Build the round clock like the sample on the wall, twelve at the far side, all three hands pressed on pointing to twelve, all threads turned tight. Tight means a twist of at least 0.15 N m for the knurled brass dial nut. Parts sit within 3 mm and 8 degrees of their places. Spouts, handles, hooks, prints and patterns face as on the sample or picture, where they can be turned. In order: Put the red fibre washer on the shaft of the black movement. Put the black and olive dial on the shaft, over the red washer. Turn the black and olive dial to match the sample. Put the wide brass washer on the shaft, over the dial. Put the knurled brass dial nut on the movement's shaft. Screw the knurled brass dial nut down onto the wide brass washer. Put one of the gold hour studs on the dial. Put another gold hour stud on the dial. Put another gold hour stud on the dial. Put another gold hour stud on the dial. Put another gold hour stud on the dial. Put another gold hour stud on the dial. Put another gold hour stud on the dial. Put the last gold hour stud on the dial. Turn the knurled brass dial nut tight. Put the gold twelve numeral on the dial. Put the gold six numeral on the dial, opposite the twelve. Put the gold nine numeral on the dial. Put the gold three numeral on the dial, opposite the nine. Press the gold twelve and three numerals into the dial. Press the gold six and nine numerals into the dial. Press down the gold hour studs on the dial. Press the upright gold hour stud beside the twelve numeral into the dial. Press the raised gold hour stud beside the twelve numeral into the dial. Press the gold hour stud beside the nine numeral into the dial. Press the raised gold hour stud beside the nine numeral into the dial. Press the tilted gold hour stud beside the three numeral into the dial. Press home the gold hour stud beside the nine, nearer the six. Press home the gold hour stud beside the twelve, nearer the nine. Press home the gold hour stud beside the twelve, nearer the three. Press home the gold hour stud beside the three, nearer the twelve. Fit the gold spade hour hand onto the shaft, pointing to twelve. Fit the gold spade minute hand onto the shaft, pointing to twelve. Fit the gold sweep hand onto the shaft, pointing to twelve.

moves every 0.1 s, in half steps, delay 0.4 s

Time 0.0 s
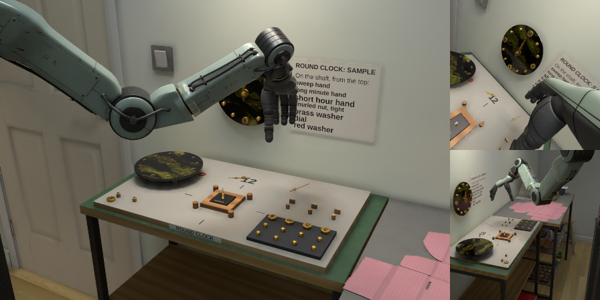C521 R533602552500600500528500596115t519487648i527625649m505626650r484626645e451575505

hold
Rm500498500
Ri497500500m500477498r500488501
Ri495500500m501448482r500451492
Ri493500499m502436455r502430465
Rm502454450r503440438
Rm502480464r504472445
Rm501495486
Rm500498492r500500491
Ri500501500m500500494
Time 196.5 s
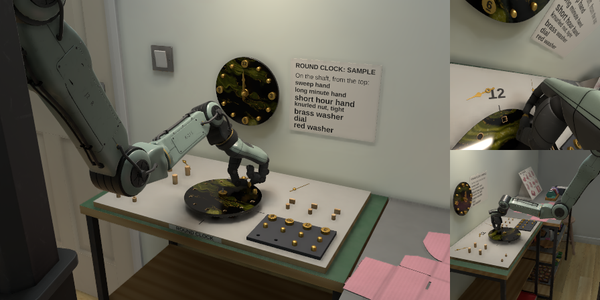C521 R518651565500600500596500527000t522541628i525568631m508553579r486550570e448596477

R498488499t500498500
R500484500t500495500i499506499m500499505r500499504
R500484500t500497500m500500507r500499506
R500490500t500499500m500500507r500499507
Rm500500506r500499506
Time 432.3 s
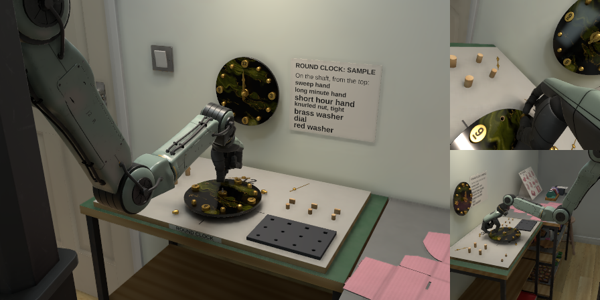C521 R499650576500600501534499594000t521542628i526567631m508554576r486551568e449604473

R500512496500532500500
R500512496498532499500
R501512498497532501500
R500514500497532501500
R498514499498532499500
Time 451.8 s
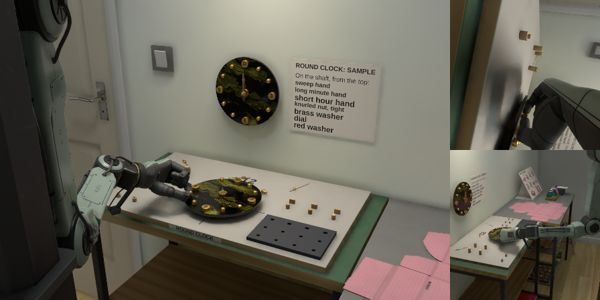C521 R477649553589545497503500600002t522540629i525569631m508553582r487550572e427613438

Rm500500506r500499506
R500498500500502504500
R502498501500502512500
R502496501501502522500m499500501r500500501
R502496501502504529500t501500500
R503496499503504534500
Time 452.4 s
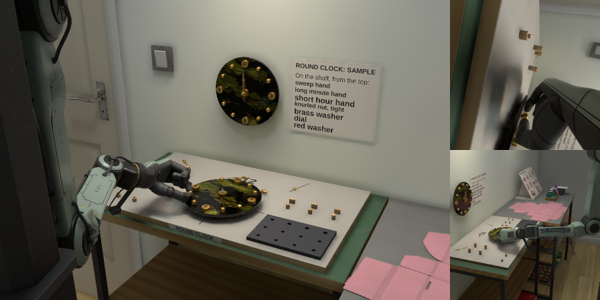C521 R477649553589546497503500600008t522537629i524575631m508553588r487549578e427613439

R504496500502504536500
R504494500502504536500
R503494502504504537500
R504496500504504537500
R504498498502504536500
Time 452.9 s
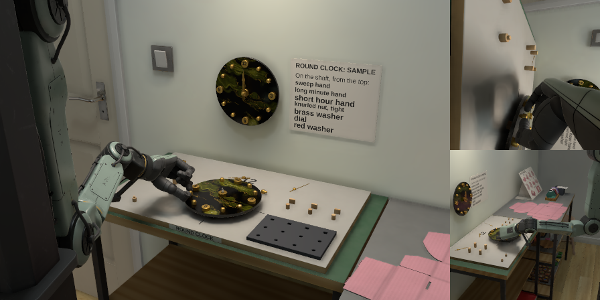C521 R477650553575566495506500600007t522537628i524575631m508553589r487549579e427613440

R503498499503504534500
R504498500505504535500
R506500501505504535500
R505500499505504535500
R505500499504506537500
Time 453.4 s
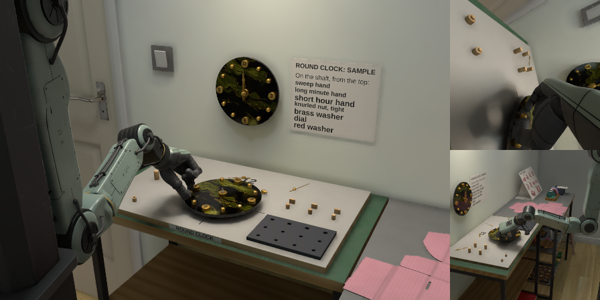C521 R477649553548588495510500599007t522537629i524575631m507553589r487549579e429613444

R505500499504506537500
R504502500505504531500
R503500499505502524500
R501500498503502515500
hold
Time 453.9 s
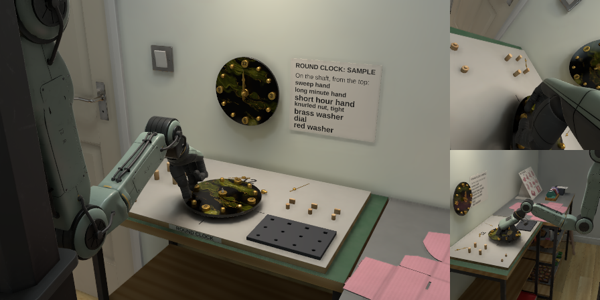C521 R477650553516599498514500599007t522537629i524575631m507553589r487549579e432612448

R500500500
hold
hold
hold
R501498503
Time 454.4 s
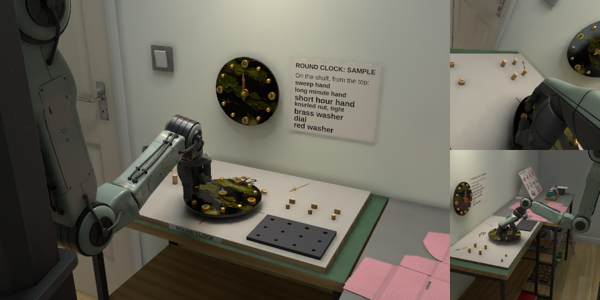C521 R477650553500600501516499599007t522537629i524575631m507553589r487549579e434612450

hold
hold
hold
Rt500503500i501496499
Rt500504500i501494499
hold
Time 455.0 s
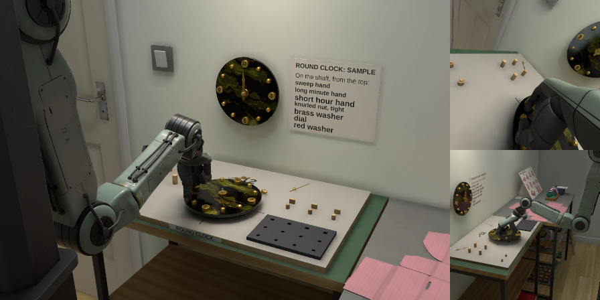C521 R477650553500600501516499599007t522537629i524575631m507553589r487549579e434612450

Rt500503500i500495500
Ri500496500
Rt500497500i500496500
Ri501495500
Rt500501499i500499499
Rt500506498i500497498m500500498r500500498
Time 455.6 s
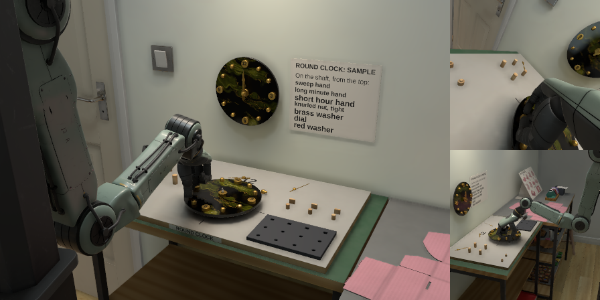C521 R477650553500600501516499599000t522542629i525568631m507553589r487549579e434612450

Rt501509497i501496496m501500496r500500496
Ri501494497
R500500500t501508497m500500496r500500497
Rm500500496r500500497
Ri501493496m500500496r500500497
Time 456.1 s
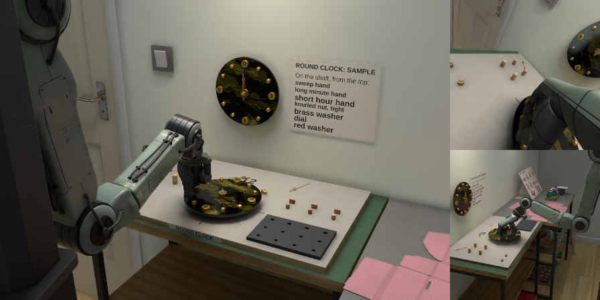C521 R477650553500600500516499599000t522541628i525567630m508553587r487549578e434612450

Rm500500496r500500497
R500502500m500500496r500501497
R500504500
R500506500m500501497r500501497
R500506500500504500500
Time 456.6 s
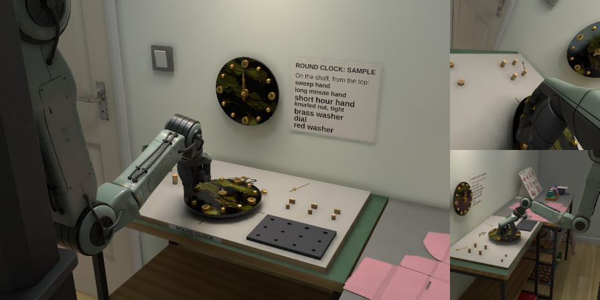C521 R477650553500600501516499599000t522541629i525567631m508553581r487549573e434612450

R500508500500510500500
R500508500500518500500m500500499r500501498
R498510499499528502500
R498510499499534502500
R498508499498534499500
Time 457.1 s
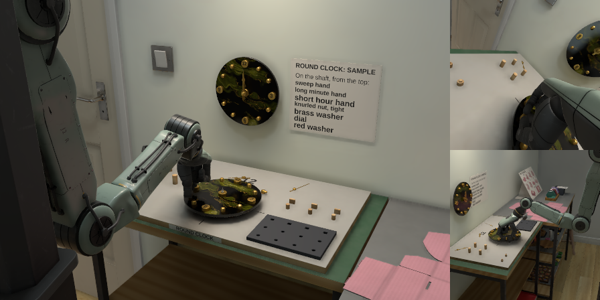C521 R477650553500600501520499598000t522541628i525567630m508554577r487550569e434612450

R498510496498534499500
R499510495500534500500
R500510496500534500500
R500510496498534499500
R501510498498534499500
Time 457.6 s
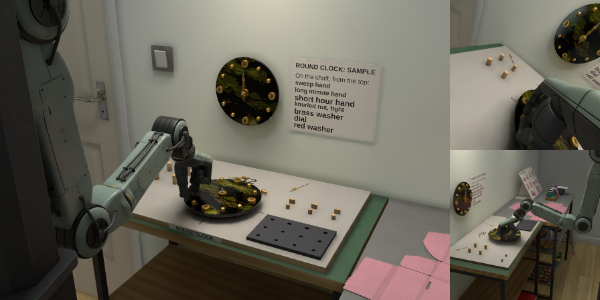C521 R477650553500600501550499586000t522541628i525567630m508554576r487551567e431612448

R500512500498536499500
R500512500500536500500
R499510502499534502500
R497512501497530501500
R497512501498524499500
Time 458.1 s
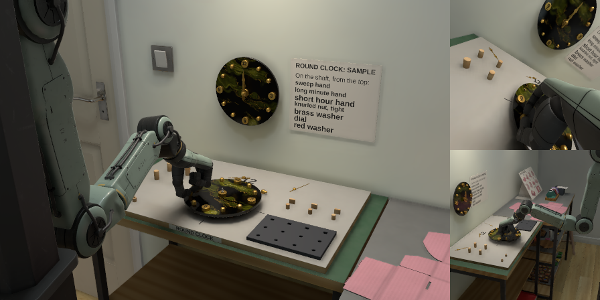C521 R477650552501600501575499566000t521541628i525567630m508554576r487551567e431612449

R496512500
R497512498497496501500
R497512498497482501500
R499514497499470502500
R499514497500464500500
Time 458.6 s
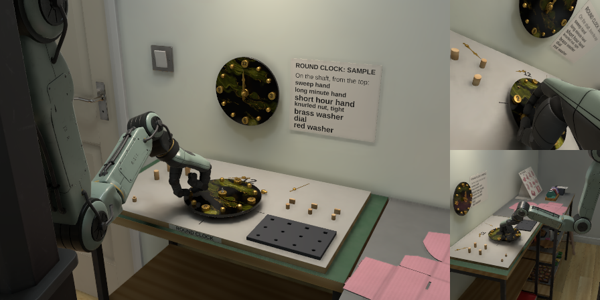C521 R477651552501600501587499549000t521541628i525567630m508554576r487551567e431612452

R501514498498464499500
R500512500497466501500
R501512503499464502500
R501512503500464500500
R499512502500464500500
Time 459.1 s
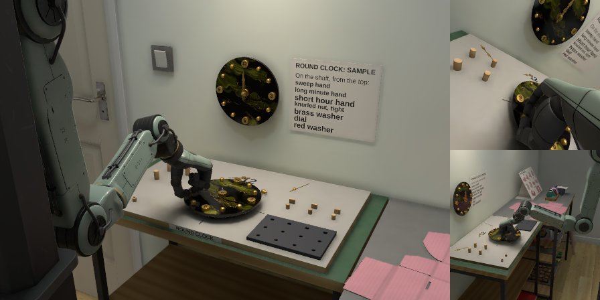C521 R477651552501600501569499573000t523541628i525567630m508554576r487551567e431612448

R496512502500464500500
R496512502498464499500
R497510501498464499500
R498510499499464502500
R498510499499468502500
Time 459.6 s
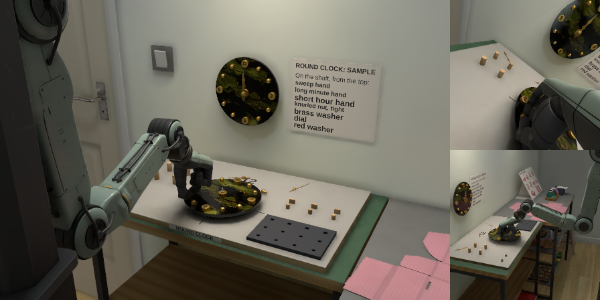C521 R477651553500600501544499590000t523541628i525567630m508554576r487551567e431612447

R498510499499474502500t500506498i501495499
R498510499500484500500t499504499i500497500m500500502r500500502
Ri501496499m500499504r500499504
hold
R501510498497498501500m500500503r500499503
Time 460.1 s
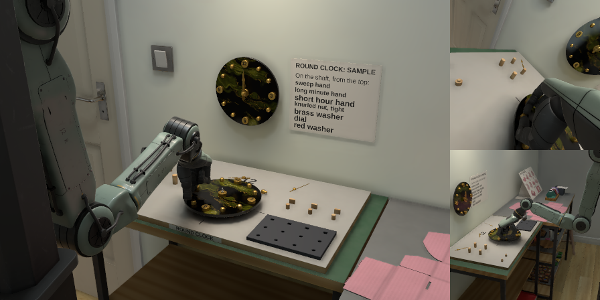C521 R477651553500600501516499599000t523541628i525567630m508554576r487551567e434612450

hold
hold
Ri500497499m500500502r500500501
R498510499500504500500
R498510499500512500500
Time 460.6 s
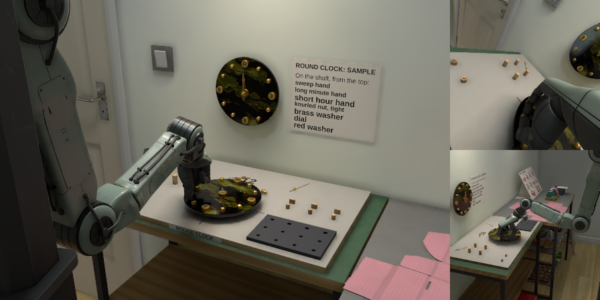C521 R477651553500600501513499599000t523541628i525567630m508553580r487550572e434612450

R498510499497520501500
R499510497497530501500
R499510497500536500500
R499510497500536500500
R499510497498536499500
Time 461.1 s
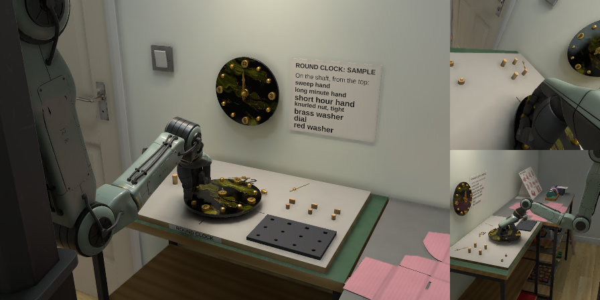C521 R477651553500600501521499598000t522541628i525567630m508553582r487550573e433612449

R500510500498536499500
R500510500498536499500
R498510499499538502500
R498508499499538502500
R497508501498536499500
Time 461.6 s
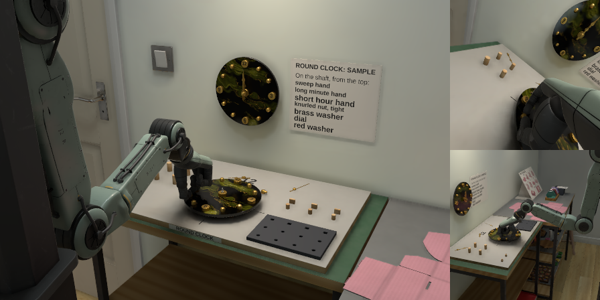C521 R477651553500600501552499585000t521541628i525567630m508553582r487550573e431612447

R499508502498536499500t503504499i501496498m500500499
R499508502500538500500
R499506502500538500500
R497506501498536499500t503505499m500500499r500500499
R497506501498536499500
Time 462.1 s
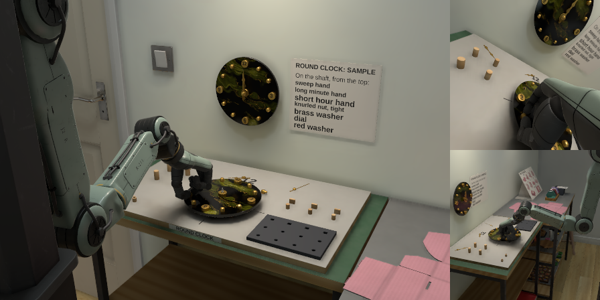C521 R477652552500600501578499563000t520542628i525567630m508553582r487550573e431612449

R497506501497536501500t503506499i501494498m500500498r500501498
R497506501499536502500
R499506502500538500500t503507498i501493497m500500497r500501497
R499506502498538499500
R499506502497536501500m500501497r500501498
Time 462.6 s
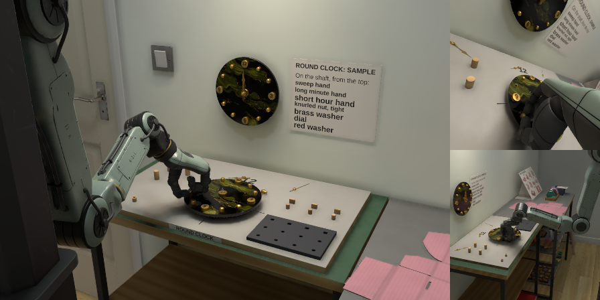C521 R477652552500600501594499533000t521542628i525567630m508553580r487550571e431611455

R499506502497532501500
R499506502498526499500
R501504503498516499500
R501504503
hold
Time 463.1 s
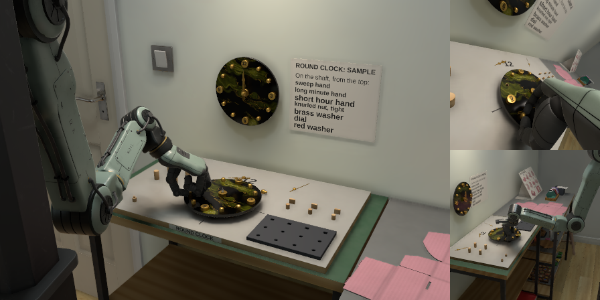C521 R476652552500600500600500500000t521542628i525567630m508554576r487552568e431609464

hold
R501500503t502504499i501497499
R502496504t500501500i500499500
R501492505t500499500i500501500
R501490503502502501500
R500488500t501499500i500502500
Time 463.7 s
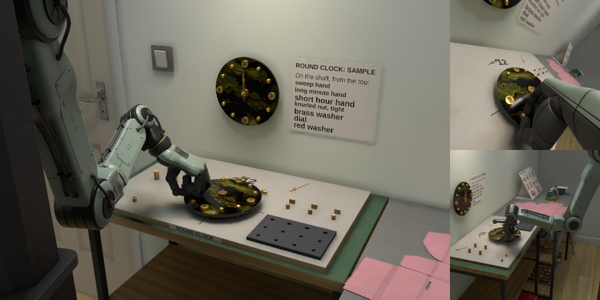C521 R476652551501600500600499493000t521542628i525567631m508554576r487552568e432609466

R500486500t500498500
R500482500t501495500i499507500m500499506r500498505
R500478500t501494500i499508500m500500507r500497508
R500486500t501496500i499507500m500500507r500497508
R500496500t501499501m500500507r500499506
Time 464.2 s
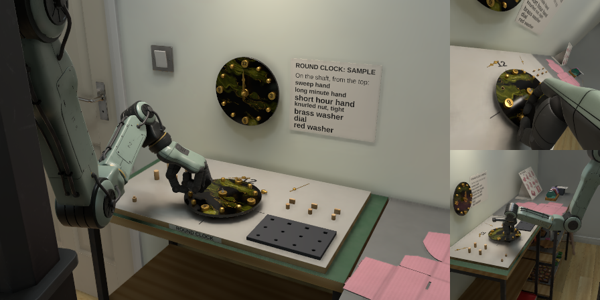C521 R476648552500600500600500492002t521540628i525569631m508554576r487552568e432609467

Rm500499506
Rt500501500r500500502
R502500501500498500500m500499502
R508500502502492501500r500500501
R517500503502486504500
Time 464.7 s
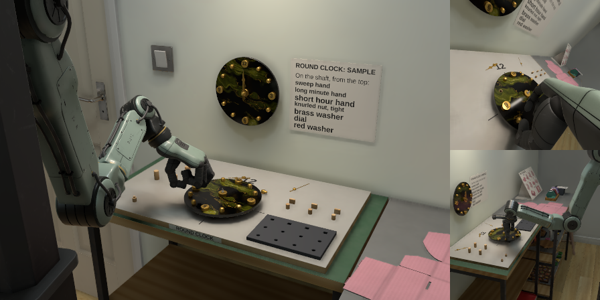C521 R477646552500600500600500492010t522535629i524577631m508553588r487549578e432608467

R526500506504478505500
R534500509508472507500
R539500509509468508500
R541498510510466506500
R541500510510466506500
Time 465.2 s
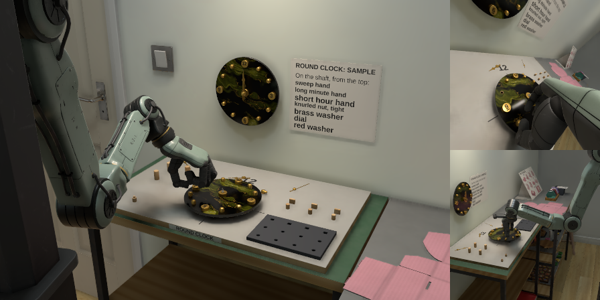C521 R481646553497600502600503506009t522536629i524577631m508552589r487548580e433609465

R539500509510468506500
R539500509510468506500
R541500510510468506500
R542500511509468505500
R541500510509466505500
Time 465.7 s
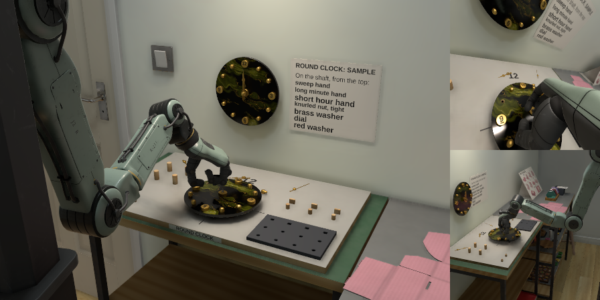C521 R490646556489599508594508534009t522536629i524577631m508552589r487548580e437610461

R541500510509466508500
R540498512509468508500
R540500512509468508500
R541500510510468506500
R541500510510468506500
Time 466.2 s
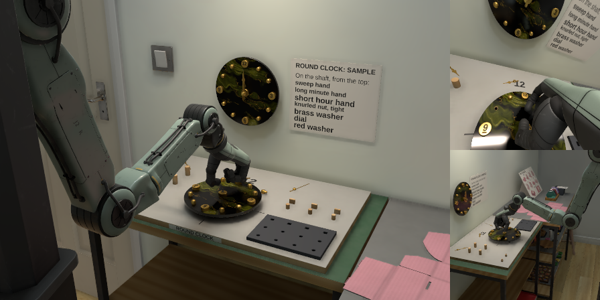C521 R501646559480597511577509563009t522536629i524577631m508552589r487548580e444608462

R541500510508468507500
R540500512508468507500
R540500512510468506500
R540500512510468506500
R540500512508468507500
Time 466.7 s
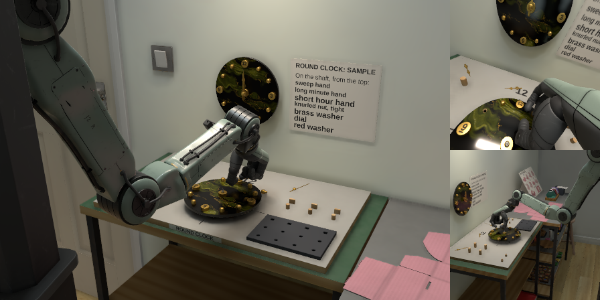C521 R513646563468594511551507586009t522536629i524577631m508552589r487548580e457604468

R538500511508470507500
R536502510509472505500
R530504508507476504500
R524508507502482504500
R518510506501484503500
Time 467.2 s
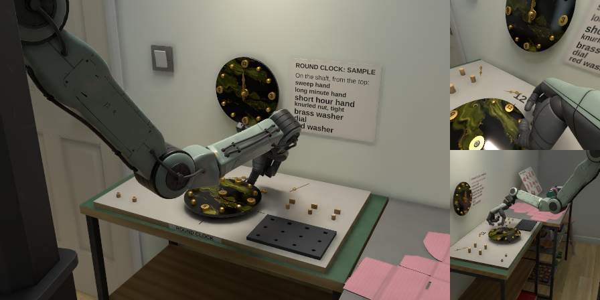C521 R522646565460591508525503597009t522536629i524577631m508552589r487548580e475593476

R513512505501486503500
R507512504501490503500
R500510500
R498506499500498500500
R498502499
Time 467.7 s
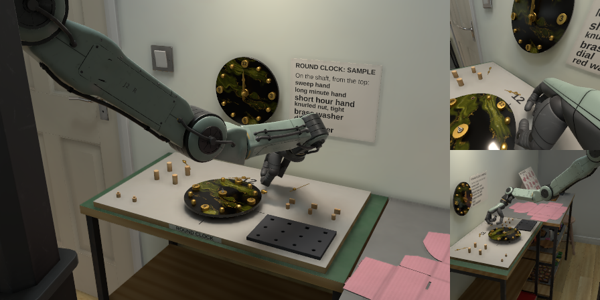C521 R528648567455589503507500600009t522536629i524577631m508552589r487548580e490576485

hold
hold
R500510500500500493500
R498518499500500488500
R496522500500500488500
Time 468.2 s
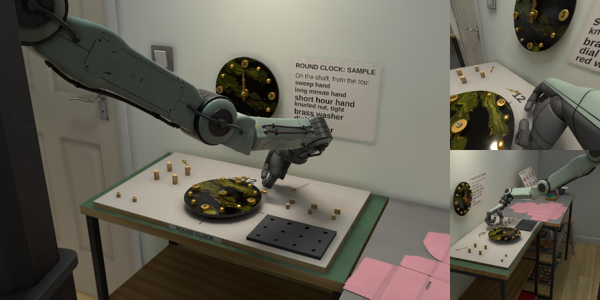C521 R528649567455589502504500600009t522536629i524577631m508552589r487548580e492572487

R497522501500500488500
R500524500499500490500
R501522498
R500516500
R500510500
